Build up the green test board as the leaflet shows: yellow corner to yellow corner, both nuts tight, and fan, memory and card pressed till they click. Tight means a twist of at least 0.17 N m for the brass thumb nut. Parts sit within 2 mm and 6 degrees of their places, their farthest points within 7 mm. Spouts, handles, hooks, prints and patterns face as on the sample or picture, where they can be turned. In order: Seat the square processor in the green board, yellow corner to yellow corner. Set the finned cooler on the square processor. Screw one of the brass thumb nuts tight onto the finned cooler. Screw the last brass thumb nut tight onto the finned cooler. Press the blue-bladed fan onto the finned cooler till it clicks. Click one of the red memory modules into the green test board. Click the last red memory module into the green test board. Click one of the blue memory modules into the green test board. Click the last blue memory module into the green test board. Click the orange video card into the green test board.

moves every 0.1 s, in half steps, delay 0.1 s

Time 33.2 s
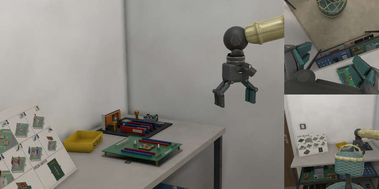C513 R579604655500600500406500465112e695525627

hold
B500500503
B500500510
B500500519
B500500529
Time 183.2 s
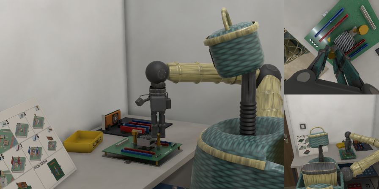C513 R512636681499600500506500600022e624595721

R498498499500600500500
R498498499500602500500
R498498499500604500500e503486495
R498498499500604500500
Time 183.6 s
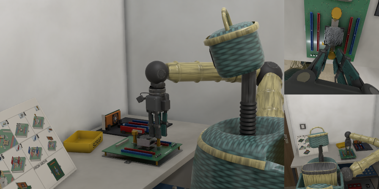C513 R512636681500600500573500568022e625593720

R498498499500604500500
R498498499502604501500e504484493
R498498499502602501500
R498498499500602500500
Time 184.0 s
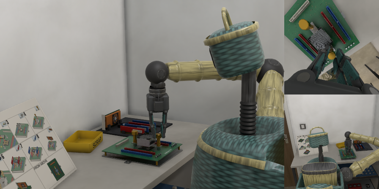C513 R512636681500600500600500497022e626590718

R498498499500604500500e501486494
R498498499500604500500
R498498499500602500500
R498498499500602500500
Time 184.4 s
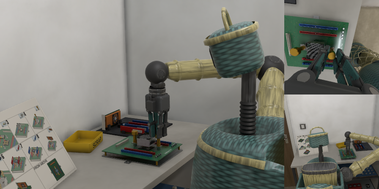C513 R512636681500600500568500427022e626586717

R498498499500602500500e504482491
R498498499502602501500
R498498499502602501500
R498498499500602500500e503478488
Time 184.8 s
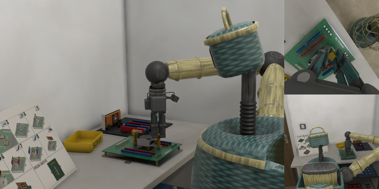C513 R512636681500600500497500400022e627581714

R498498499499604502500
R498498499500604500500
R498498499500602500500e503472484
R498498499500602500500
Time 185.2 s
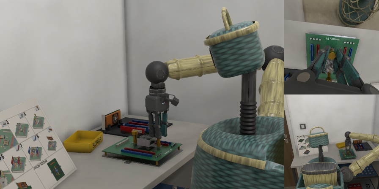C513 R512636681500600500427500431022e628575711

R498500499500604500500e503468481
R498500499502606501500
R498500499500608500500e503462475
R498498499500608500500e502462474
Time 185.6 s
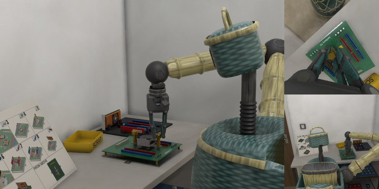C513 R512636681499600500400499504022e629568707

R498498499500608500500
R498500499500606500500e498450463
R498500499500598500500e497454465
R498500499500584500509e496458467
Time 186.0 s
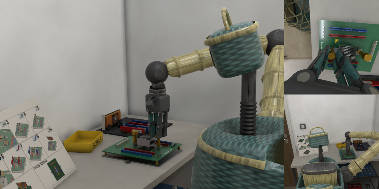C513 R512636681499600500434500575022e629559700

R498498499503546499500
R501498498503500499500
R501500498500456500500e505526522
R500500500500424500500e504564551
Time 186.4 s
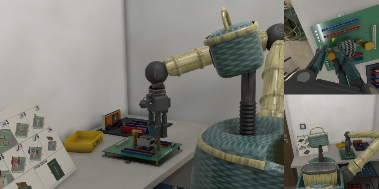C513 R512636681500600501451499587031e628553695

R499500502500414500500e503578557
R500500500500414500500
R499500497500412500500e499542529
R499498497500406500500
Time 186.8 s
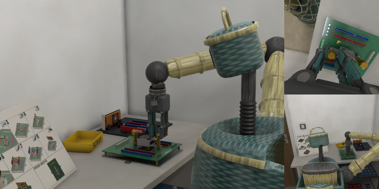C513 R512636681499600501409499540031e629566705

R500502500500400500500e498536521
R500500500500398500500e496538522
R498500499501396498500
R498500499501396498500e494528517
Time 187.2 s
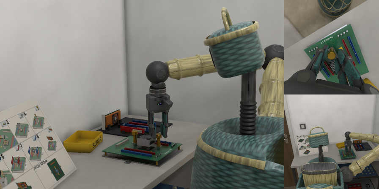C513 R512636681499600500406499466031e629574710

R501500498500396500500
R501500498500396500500
R500498500500398500500e496524513
R498500499500398500500
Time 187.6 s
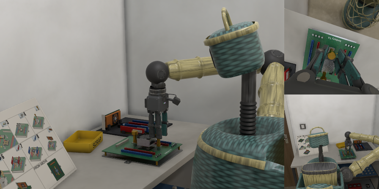C513 R512636681499600500458500409031e628580713

R498500499500396500500e494522513
R501500498501396498500
R501500498501396498500
R498500499500398500500e496520509
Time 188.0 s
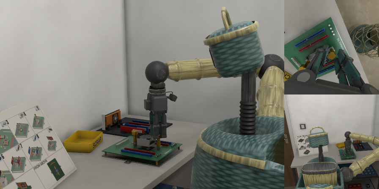C513 R512636681500600500535500406031e627585716

R498500499500402500500
R500500500500406500500
R501498498500406500500
R499498497500402500500
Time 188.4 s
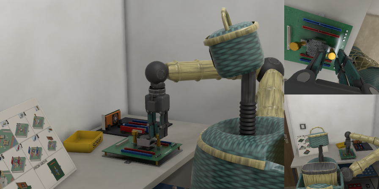C513 R512636681500600500589500455031e626588718

R498500499500398500500
R500500500500396500500
R500500500500396500500
R501500498500396500500e496520509
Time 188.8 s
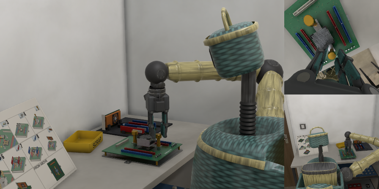C513 R512636681500600500595500530031e625590719

R499500497500396500500
R500500500500398500500
R500498500500398500500
R498498499500400500500
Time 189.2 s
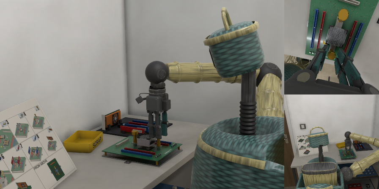C513 R512636681500600500546500589031e624594720

R498500499500408500489e495516506
R500500500500436500500
R500500500500468500500
hold
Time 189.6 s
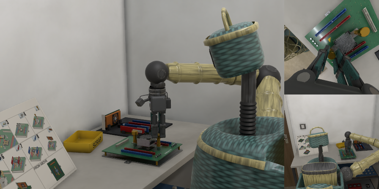C513 R512636681500600500490500599022e624596721

hold
R500500500502538501500
R500500500502578501500
R498500499500598500500
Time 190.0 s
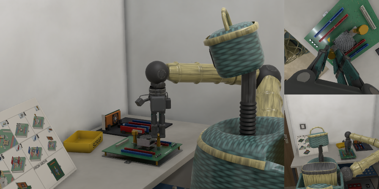C513 R512636681499600500507500600022e624596721

R498500499500602500500e502488496
R498500499500602500500
R498500499500604500500
R498500499500604500500e503488495
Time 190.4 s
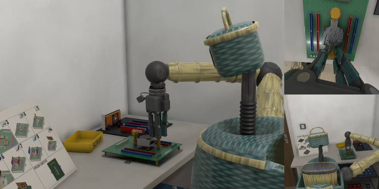C513 R512636681500600500575500567022e625593720

R498500499500604500500
R498500499500604500500
R498500499500604500500
R498500499500602500500e504484493
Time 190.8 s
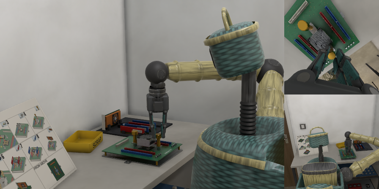C513 R512636681500600500600500493022e625590719

R498500499500602500500
R498500499500604500500e504486493
R498500499502604501500
R498500499502604501500
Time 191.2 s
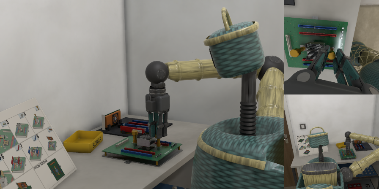C513 R512636681500600500566500425022e626586717

R498500499500604500500e503480490
R498500499500602500500
R498500499500602500500e503480490
R498500499500604500500
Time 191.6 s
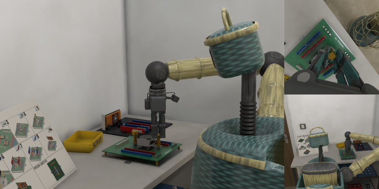C513 R512636681500600500493500400022e627582714

R498500499500604500500
R498500499500604500500e504474487
R498500499500594500500
R498500499500568500500
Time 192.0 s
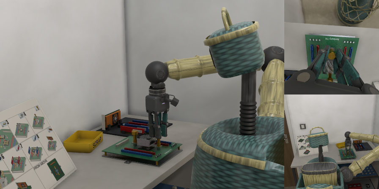C513 R512636681500600500425500434022e628576712

R498500499502546501500e501490494
R498500499502536501500
R498500499500534500500
R498500499500534500500
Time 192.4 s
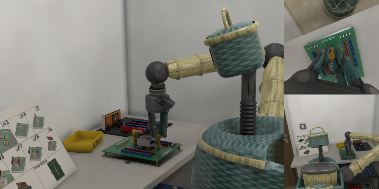C513 R512636681500600500406500465022e628573710

R498500499500536500500
R498500499500556500500e503484490
R498500499500586500500
R498500499500584500500e503468479
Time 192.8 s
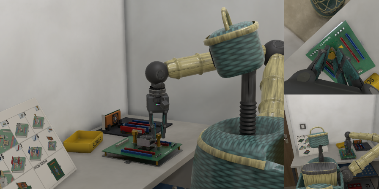C513 R512636681500600500400500503022e629569708

R498500499500496500500
hold
hold
hold
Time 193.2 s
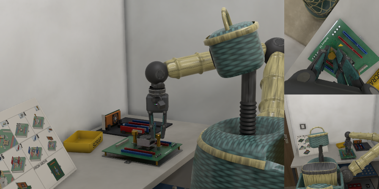C513 R512636681500600500401500512022e629567706

hold
R498500499500504500494e499510506
R498500499500512500500e499516511
R498500499500522500500e499522515
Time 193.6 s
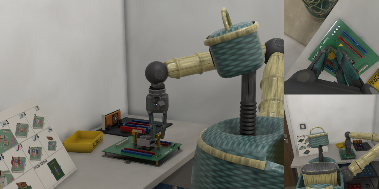C513 R512636681500600500401500515021e629568706

R498498499502528501500e498524517
R498498499500520500500
hold
hold
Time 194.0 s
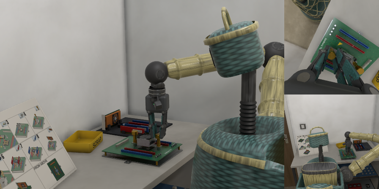C513 R512636681500600500404500529021e628572709

R498498499502502501516e502512505
Re500518509
R499498497500500500500
R501498498
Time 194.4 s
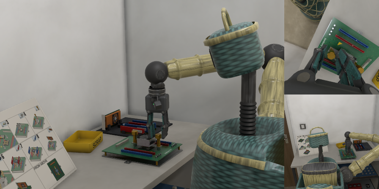C513 R511636681500600500405500530037e628574710

hold
hold
hold
hold
R497478505500500500529e498512508
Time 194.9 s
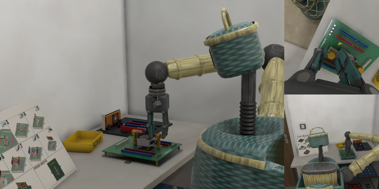C513 R512636681500600500405500530037e628574710

R492456516e497518512
R483448545e492508507
R471450573e486496502
R462462592e477490502
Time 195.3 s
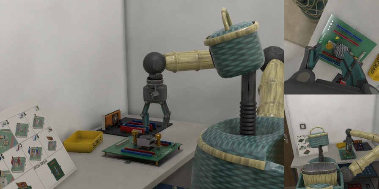C513 R509627688500600500405500530066e627576712

R458478604e471494506
R458490609e467498508
R458496609502494501500e463500508
R458498609502476501500
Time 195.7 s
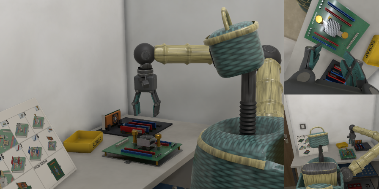C513 R500622711500600499404500529066e621575713

R457500610502458501500
R457502610502444501500
R458502609502434501500
R460502605504430502500
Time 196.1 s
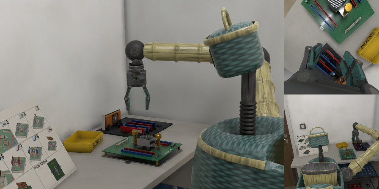C513 R491622735500600499400500495066e611575715

R462504601504428502500
R460510601502426501500e436520513
R460522601502428501500e433526514
R462540597502432501500e436530513
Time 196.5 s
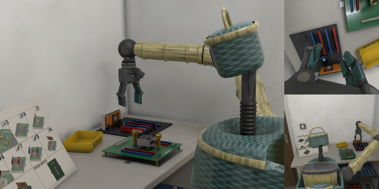C513 R483623758500600498417499444066e597578717

R467556586504440502500e442536514
R473576565504456502500e457540515
R483588545502472501500e475540515
R491572522502486501500
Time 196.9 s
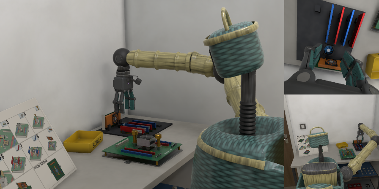C513 R476637775500600499444499417066e584586720

R496550507
R498526499
hold
R500502500
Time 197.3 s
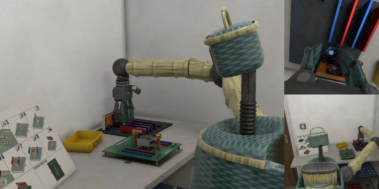C513 R475647777500600499448499415066e582590722

hold
hold
hold
R498510499
R500520500502502501500
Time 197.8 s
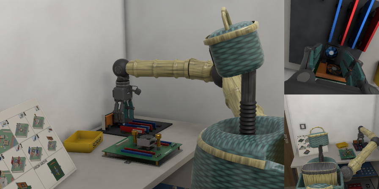C513 R475647777500600499448499415066e583590722

R501522498
R501518498
R499512497
R499506497
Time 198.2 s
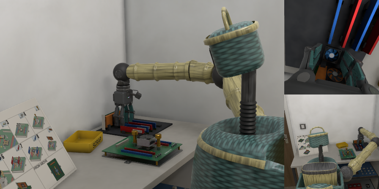C513 R475652777499600500447500415066e583591723

hold
hold
R498498499500500500472
hold
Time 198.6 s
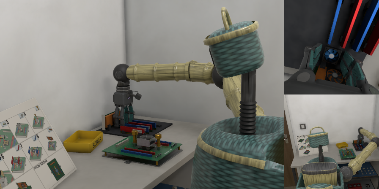C513 R475653777499600500447500415066e583592723

hold
hold
hold
hold
R501498498500500500491
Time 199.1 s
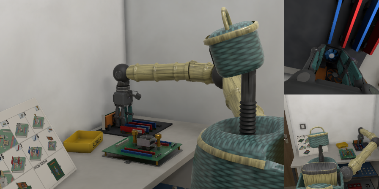C513 R475653777499600500447500415046e583592723

hold
hold
hold
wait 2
R499474497e498498499
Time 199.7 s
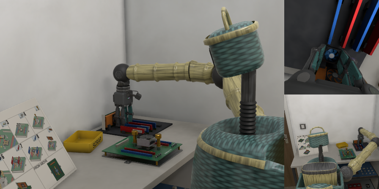C513 R475653777499600500447500415046e583592723

R500446496e500488496
R503416484e503470488
R507396468e510460485
R514396449e523458485
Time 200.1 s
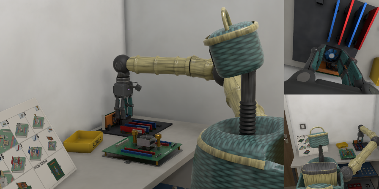C513 R476639775499600500447499415046e584588721

R519412429e537462487
R524434409498498499500e550472489
R529454394e558480491
R532474384e561488494
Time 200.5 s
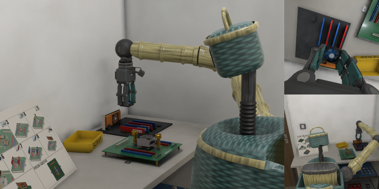C513 R481622758499600501448500415046e592580718

R532490380498498499500e558494495
R533498378e554498495
R534500376e549500495
R534500376e542500496
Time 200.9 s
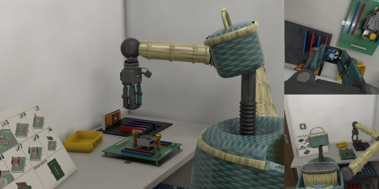C513 R488619732499600501448500414046e605578717

R534504376e536500495
R533510378498498499500e532498493
R532518380e525498494
R530534388e519504498
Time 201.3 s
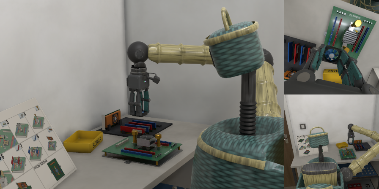C513 R495621706499600501449501414046e614578716

R527548404e513508502
R517554437e506512505
R507548468e501514507
R502530487
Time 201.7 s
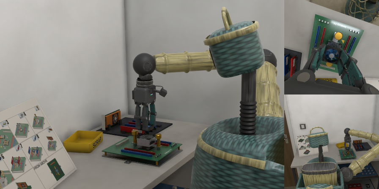C513 R500631689499600501449500414046e617579716

R499512497
hold
hold
R501500498
hold
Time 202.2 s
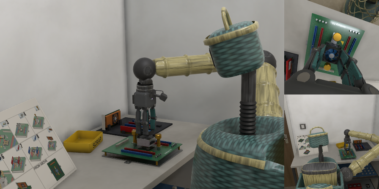C513 R500633688499600500449500414046e617580716

hold
R500504500498498499500
R500508500
R500510500
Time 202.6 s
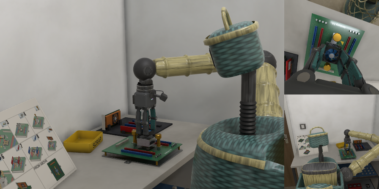C513 R500634688499600500450499414046e617581717

R501510498
R501510498
R501512498
R501514498
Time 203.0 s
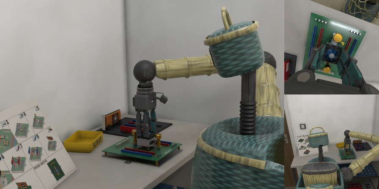C513 R500636688500600499450499413046e617581717

R501514498
R501520498
R501524498
hold
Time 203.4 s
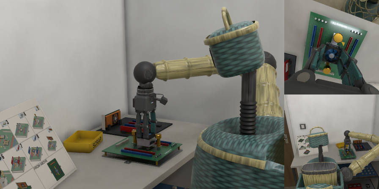C513 R500637688499600500450500414046e617581717

hold
R501512498
R501502498
R501498498
R501496498
R501494498
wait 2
